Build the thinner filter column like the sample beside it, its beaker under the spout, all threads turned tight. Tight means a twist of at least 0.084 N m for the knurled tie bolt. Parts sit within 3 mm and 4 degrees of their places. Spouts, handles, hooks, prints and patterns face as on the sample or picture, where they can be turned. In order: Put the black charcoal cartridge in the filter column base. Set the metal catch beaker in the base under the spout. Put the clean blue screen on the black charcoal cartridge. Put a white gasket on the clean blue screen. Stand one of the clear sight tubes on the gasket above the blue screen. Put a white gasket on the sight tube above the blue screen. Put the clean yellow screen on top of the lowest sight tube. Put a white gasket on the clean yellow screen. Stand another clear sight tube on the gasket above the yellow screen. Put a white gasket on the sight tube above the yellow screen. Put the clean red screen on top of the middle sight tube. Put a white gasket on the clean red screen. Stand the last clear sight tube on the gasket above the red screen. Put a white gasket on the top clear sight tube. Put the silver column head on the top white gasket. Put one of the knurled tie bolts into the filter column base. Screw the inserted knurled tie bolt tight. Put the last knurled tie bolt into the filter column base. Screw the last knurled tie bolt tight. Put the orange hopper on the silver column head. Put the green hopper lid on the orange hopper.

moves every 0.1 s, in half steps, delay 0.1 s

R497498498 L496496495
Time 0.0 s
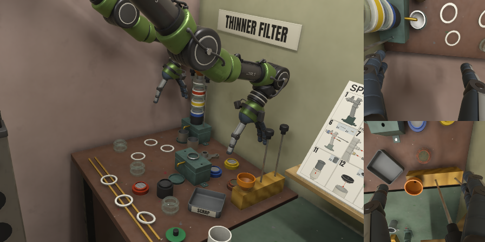C525 R559627485501600500584499555126t500425646i512574647m488574647e507542447 L494627586500600500416500445126t500575645i512426647m488426647e447536546

hold
hold
hold
R498496496
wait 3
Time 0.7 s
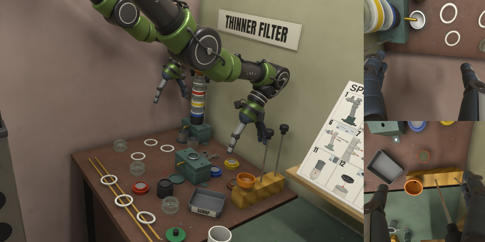C525 R559627485501600500584500555126t500425646i512574647m488574647e507541447 L494627586500600500416500445126t500575645i512426647m488426647e448535546

hold
hold
L495496497
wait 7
R497498498501500498500t500501500i500499500m500499500 L496494495t500499500i500501500m500501500
R499502506504506493500t500509500i500491500m500491500 L497486498500506500500t500491500i500509500m500509500
R494510513509512489500t500512500i500488500m500488500 L495480501500512500500t500488500i500512500m500512500
R470528510507524492500t500511499i500489499m500489499 L492478505500522500500t500489500i500511500m500511500
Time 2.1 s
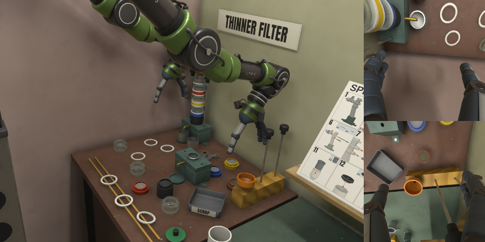C525 R559627485502600501584498554125t500428646i512570647m488570647e506542446 L495627586500600500416500446126t500572646i512429647m488429647e447536545

R440546499503532499500t500510499i500490499m500490499 L490484505500532500500t500489500i500511500m500511500
R412558491499540506500t500511500i500489500m500489500 L490490505500540500500t500489500i500511500m500511500
R399562486498546508500t500512500i500488500m500488500 L491494507500546500500t500489500i500511500m500511500
R393554484499548506500t500512500i500488499m500488499 L492494505500548500500t500489500i500511500m500511500
